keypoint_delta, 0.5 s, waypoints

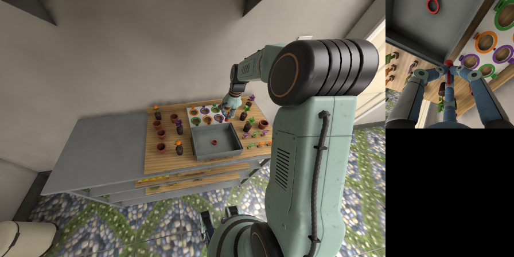R 199 535 508, -1 100 0, -16 0 99, 0, tips 0 -11 146, 6 4 146, -6 3 146. Base. Camera 668, 0 79 61, 100 0 0

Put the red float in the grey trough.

R438513405498500506500499497t500511494i490490492m511495493 B500500500
